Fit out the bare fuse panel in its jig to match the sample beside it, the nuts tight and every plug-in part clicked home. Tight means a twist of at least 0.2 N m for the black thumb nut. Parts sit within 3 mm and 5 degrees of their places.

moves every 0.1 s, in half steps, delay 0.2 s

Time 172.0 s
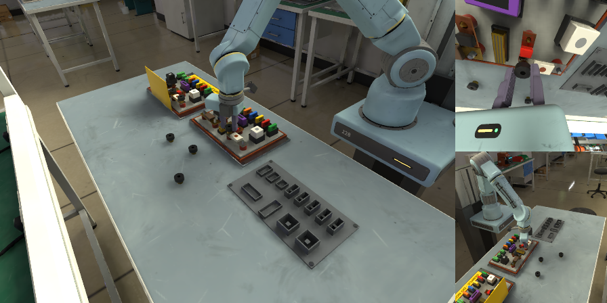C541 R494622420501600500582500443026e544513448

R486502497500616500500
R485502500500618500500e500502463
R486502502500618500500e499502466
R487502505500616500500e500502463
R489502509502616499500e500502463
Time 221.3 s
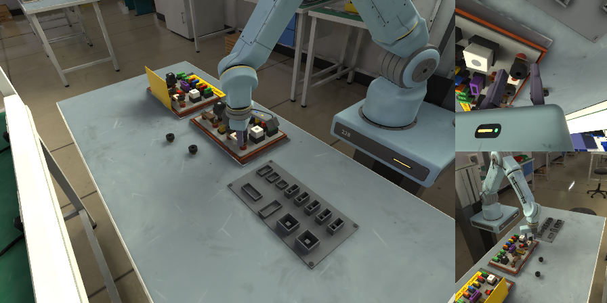C541 R499623404501600500480500402041e550510421

R516500508499386498500
R515500511500386500500e495500550
R513500514500386500500e494502552
R508500518499388498500e492504549
R503500518499390498500
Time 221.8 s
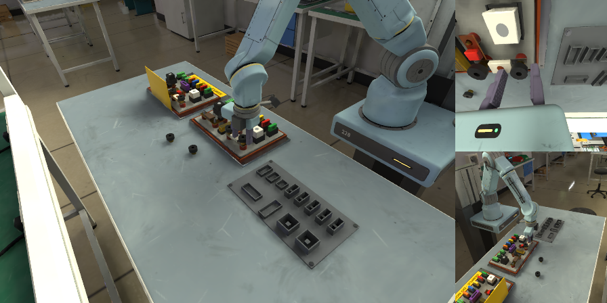C541 R504623405501600501579500439041e548509432

R501500517498390501500
R496500517498392501500
R493500518500394500500
R490502513499400498500
R488500507499408498500
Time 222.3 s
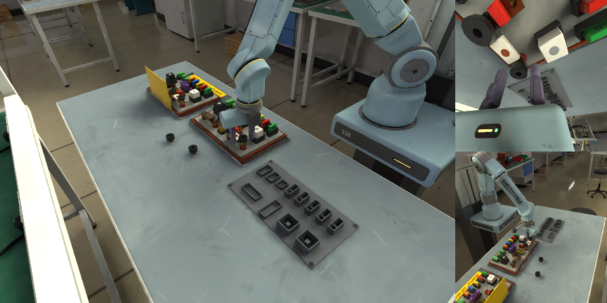C541 R505623410500600501592500539041e546511445

R488500503500434500460
R492500497500470500500
R497500493
hold
R500500500
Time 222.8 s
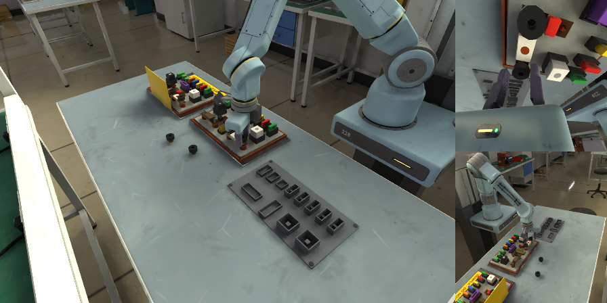C541 R502623412500600501545499589031e544515452

hold
hold
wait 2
R504500498500534500500
R505500496500568500500
R506500493500590500500
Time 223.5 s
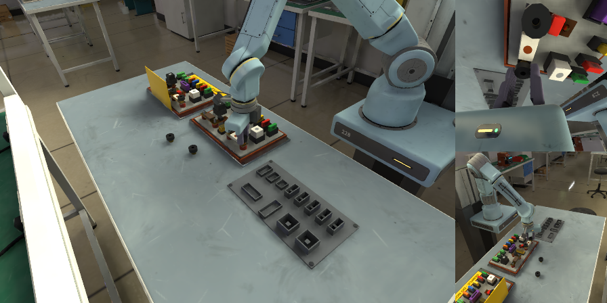C541 R502623411501600500546499589024e543515452

R505500491501602502500e509486466
R504500490503608501500
R502500488502610499500
R500500489502612499500
R497500488502612499500
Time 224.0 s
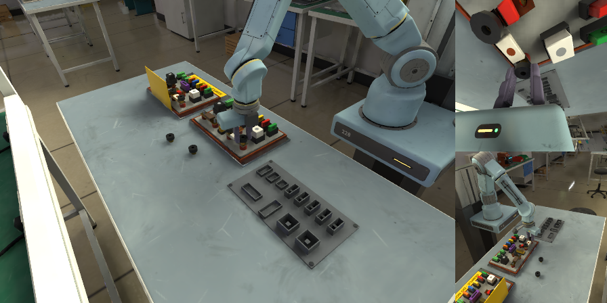C541 R503623409501600500597499524024e546511443

R494500490502612499500
R492500492502612499500
R491500493502612499500
R490500496502612499500
R488500498502612499500
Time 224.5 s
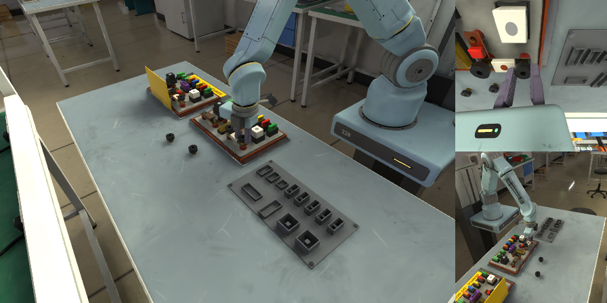C541 R502623406501600500567499426024e548509431

R487500501503612501500
R488500503503612501500
R488500507502612499500e504504468
R490500508502612499500e505504470
R491500510503612501500
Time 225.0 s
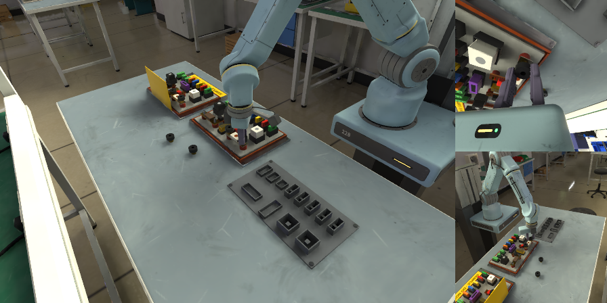C541 R499623406501600500467500406024e550510420

R495500513502612499500
R497500514502612499500
R499500513502612499500
R502500514502610499500
R504500514502600499500
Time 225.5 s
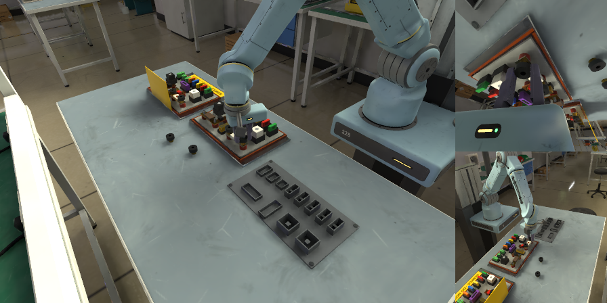C541 R497623408501600499401500484024e552511411

R505500511502586499500
R503500507502554499500
hold
hold
hold
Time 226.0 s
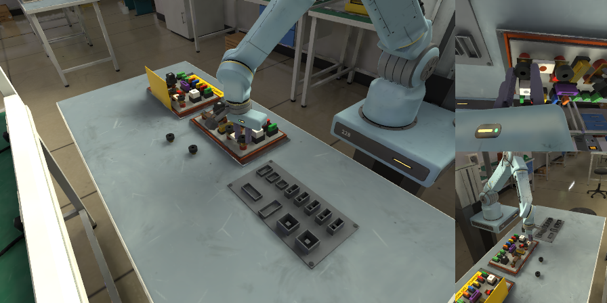C541 R498623410500600499422501562024e554513402

R499500503502500499512
R499500503500498500500
R497500503500498500500
R495498504
R496484502
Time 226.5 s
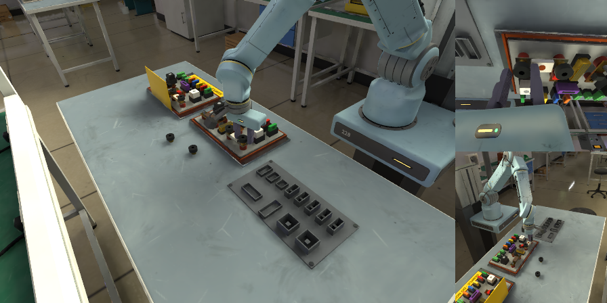C541 R498623411500600500422500563036e554513402

R496468500500494500500
R480462498500472500500
R458472498500446500500
R443492498499428498500e465514534
R436508497500418500497e452528535
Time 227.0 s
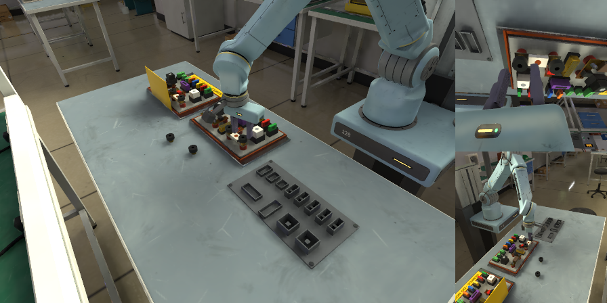C541 R495617411500600500416500555036e555511404

R431520496500414500500e449538532
R433524496500414500500e447544529
R431524496500414500500e448546531
R433524496500414500500
R439522495500420500500
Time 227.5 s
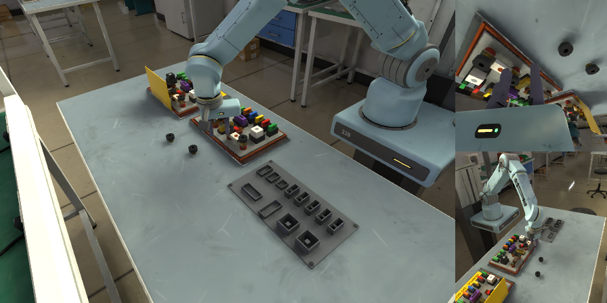C541 R478619410501600500402501482033e543519412

R446520496500430500500
R460514497500448500500
R473510498498466501500
R488504498499484503500
R496502502
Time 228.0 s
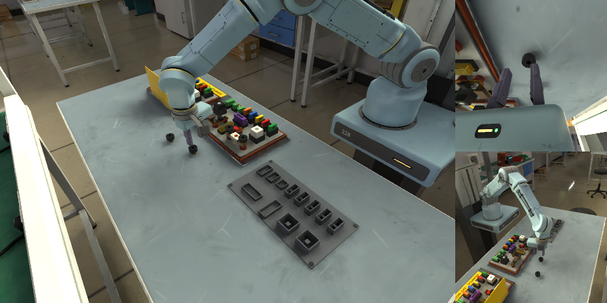C541 R463625409502600501436502423033e531532419

R500498500500500500500
hold
R500500500
R499502498
R500516496
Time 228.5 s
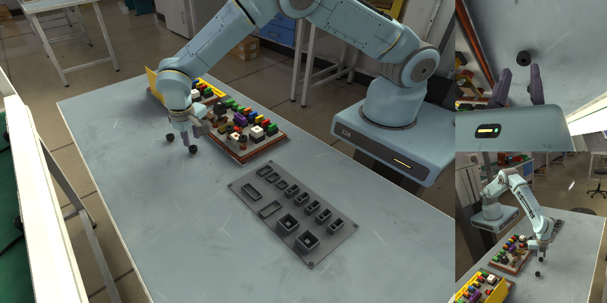C541 R461626409501600500442501418033e530533420

R500530494
R498534496499500503500
R500528500499500503467
R503516503
R503506503
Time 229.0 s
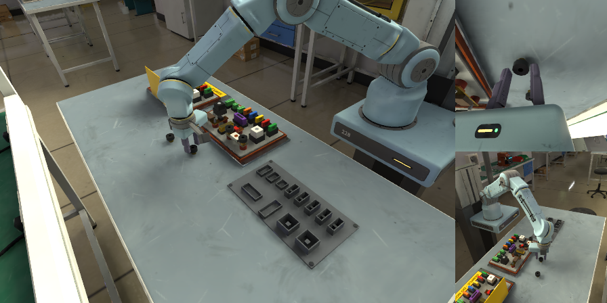C541 R461632408500600500442500418033e529536419

hold
hold
hold
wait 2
R500482500
R501464502500496500500
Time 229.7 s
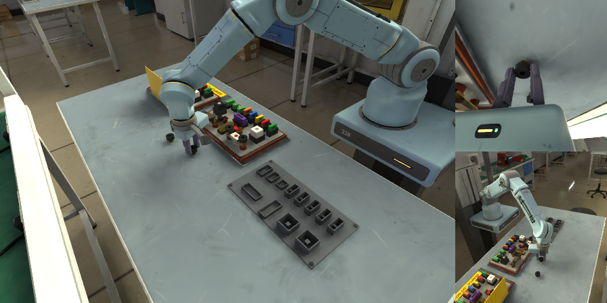C541 R461633409500600500442500418026e529536419

R503454512500478500500
R506458524502458499500
R508466536500436500500
R512480543500422500500
R513490547500418500500
